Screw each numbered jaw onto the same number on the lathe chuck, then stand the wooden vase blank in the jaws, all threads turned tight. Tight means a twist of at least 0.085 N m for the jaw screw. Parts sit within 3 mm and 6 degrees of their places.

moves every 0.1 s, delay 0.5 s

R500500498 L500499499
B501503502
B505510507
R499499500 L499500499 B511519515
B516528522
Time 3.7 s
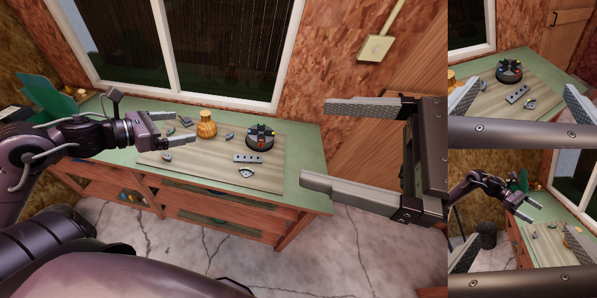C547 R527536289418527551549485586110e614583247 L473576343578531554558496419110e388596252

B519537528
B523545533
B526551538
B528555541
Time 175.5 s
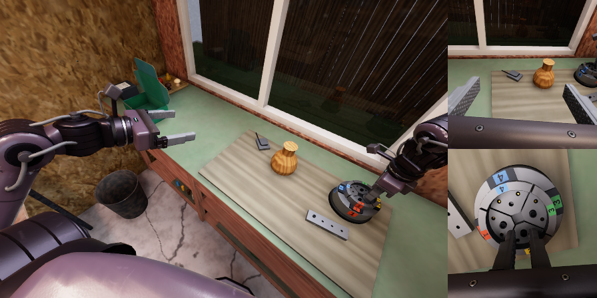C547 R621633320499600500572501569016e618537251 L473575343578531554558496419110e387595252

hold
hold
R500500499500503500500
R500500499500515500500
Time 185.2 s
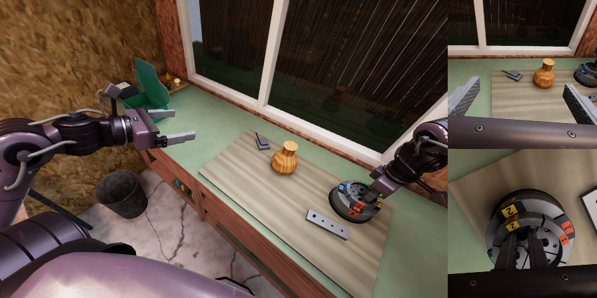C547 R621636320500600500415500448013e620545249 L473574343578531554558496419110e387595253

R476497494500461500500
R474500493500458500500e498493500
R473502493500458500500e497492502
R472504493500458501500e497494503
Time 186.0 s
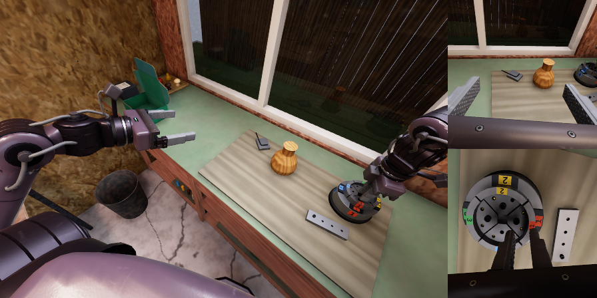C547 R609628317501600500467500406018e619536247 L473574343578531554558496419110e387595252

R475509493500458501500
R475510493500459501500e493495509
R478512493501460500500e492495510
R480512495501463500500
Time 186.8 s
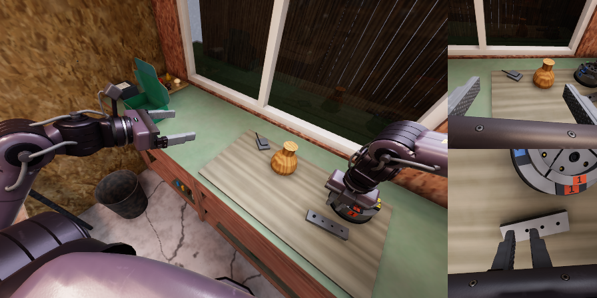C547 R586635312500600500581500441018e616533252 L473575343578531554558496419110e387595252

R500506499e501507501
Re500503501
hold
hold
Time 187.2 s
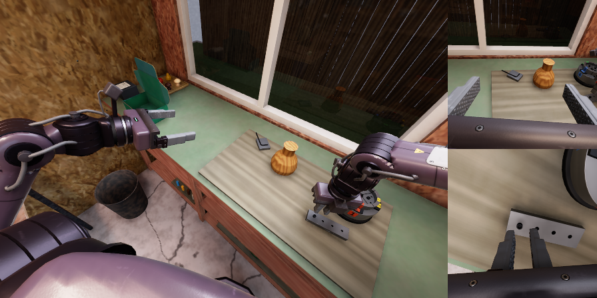C547 R579641310500600500599500483018e614534256 L473575343578531554558496419110e388595252

R501502499
R500506499
R500509499
R500511499500500499500
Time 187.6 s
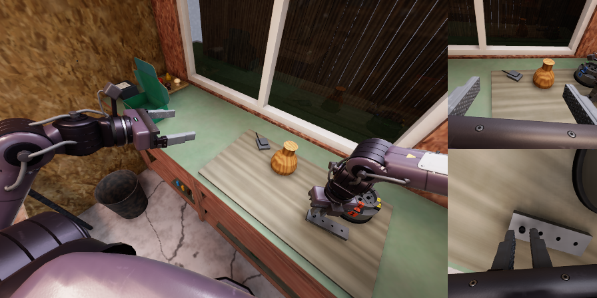C547 R578645310499600500599501485018e614537257 L473574343578531554558496419110e387595253

R500509499
R500505498
R500502499
hold
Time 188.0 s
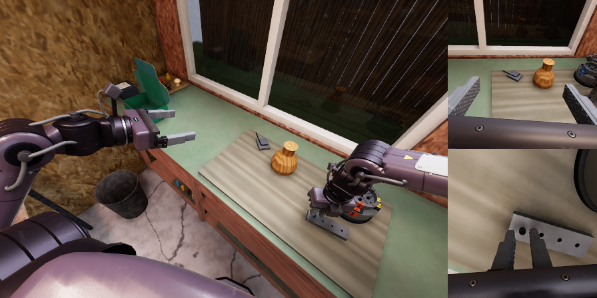C547 R578647310499600500599501485018e614538257 L473575343578531554558496419110e387595253

hold
R501499499500500500482
hold
hold
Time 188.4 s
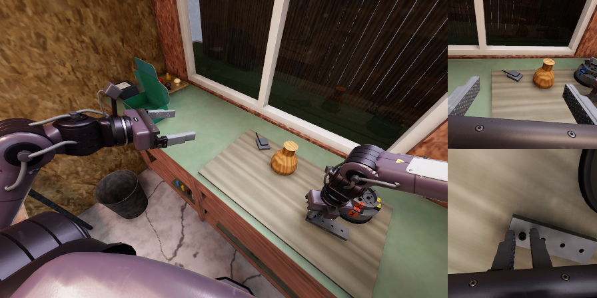C547 R578650310500600500599500485018e613540259 L473575343578531554558496419110e388595252

hold
hold
hold
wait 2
R500493499
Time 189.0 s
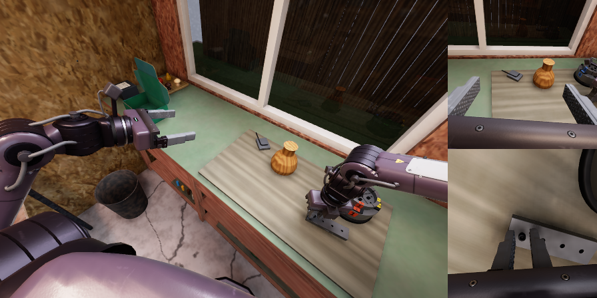C547 R578650310500600500599500485016e613540259 L473575343578531554558496419110e387595252

R501485499501498500500
R504476501500490500500
R510471502500481500500
R517470506500471501500
R523474509500463500500e502489492
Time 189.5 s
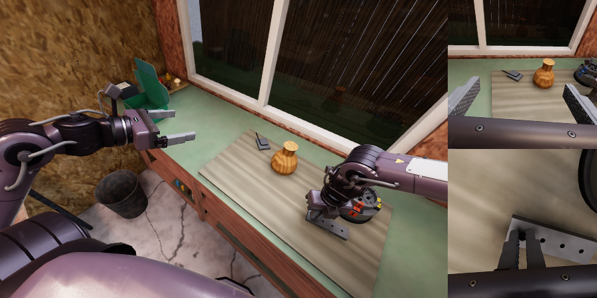C547 R578649310500600500599500485009e613540258 L473575343578531554558496419110e387595252

R527478512500459500500e502494494
R529481513500458500500e501497497
R532483513500459500500
R532485513500459500500e497496502
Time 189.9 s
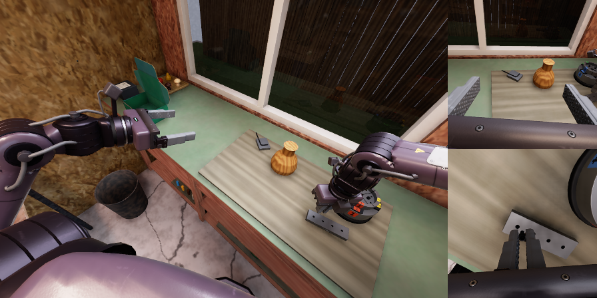C547 R582638312500600500599500513009e615533254 L473574343578531554558496419110e388595253

R531488513500459500500e496498505
R530491513500461500500e494497508
R526494511500467500500
R521498508500473499500
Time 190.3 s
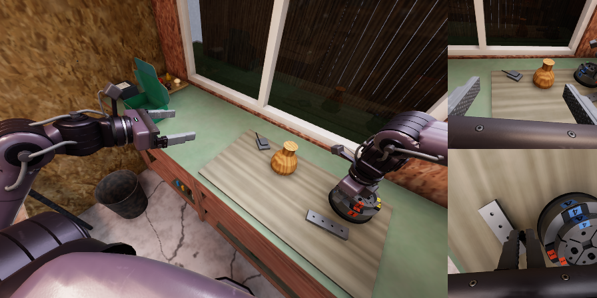C547 R595629318499600500573500569009e615530252 L473575343578531554558496419110e387595252

R515504505501482499500
R509509503501491500500
R504511501500496500500
R501510500
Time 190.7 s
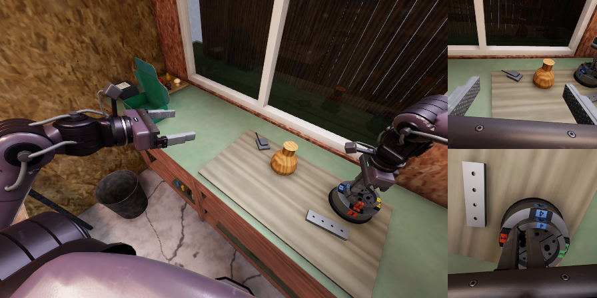C547 R608625324499600499524501597009e613529254 L473575343578531554558496419110e387595252

R500506499
R500501498
hold
hold
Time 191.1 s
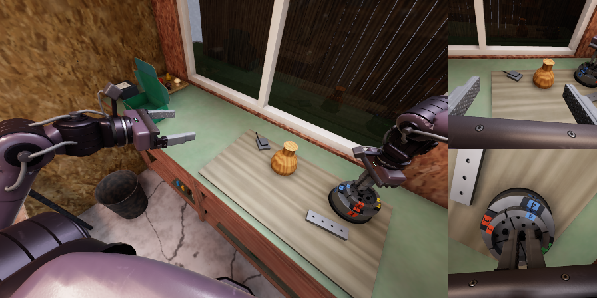C547 R612628326500600500506500600009e612529256 L473575343578531554558496419110e387595252

R500500499
R500502499
R500504499
R500504499
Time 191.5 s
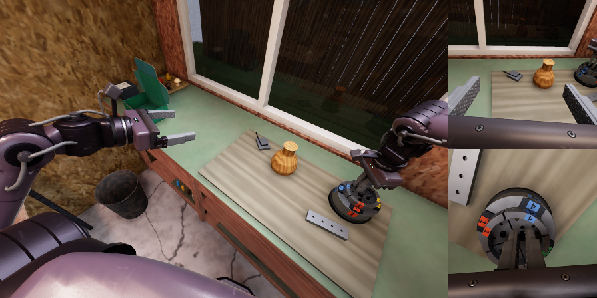C547 R613630326500600499506501600009e612531257 L473575343578531554558496419110e387595252

R500503499
R500503498
R500504498
R500505498
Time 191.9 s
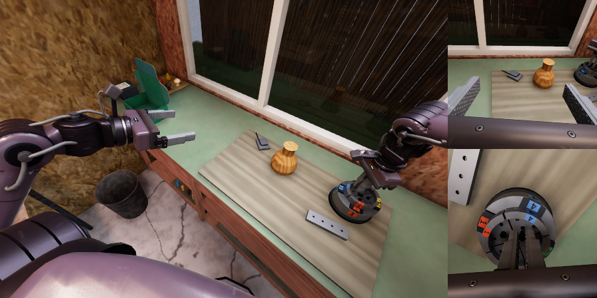C547 R613631326500600499506501600009e612531257 L473575343578531554558496419110e387595252

R500504499
R500504499
R500504499
R500504499
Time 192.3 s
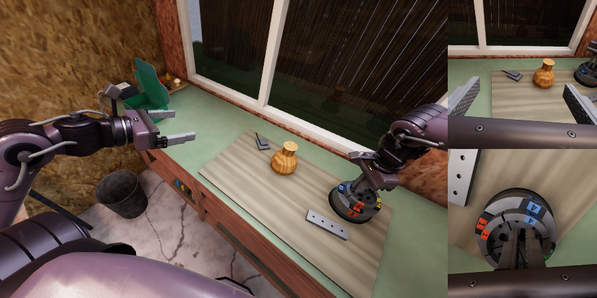C547 R612632326500600500506500600009e612532257 L473575343578531554558496419110e387595252

R500503499
hold
hold
hold
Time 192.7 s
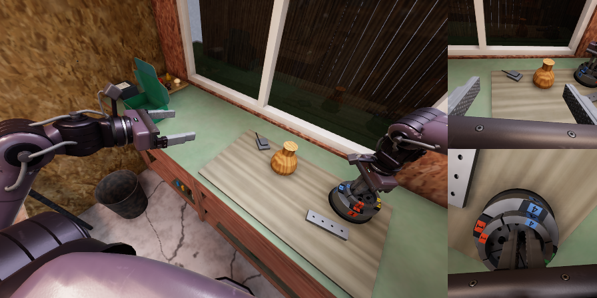C547 R612635326500600499506501600009e612533258 L473575343578531554558496419110e387595252

R500501499500514500500
R500501499500528500500e505515499
R500501499500540500500
R500501498500549500500
R500501498500553500500
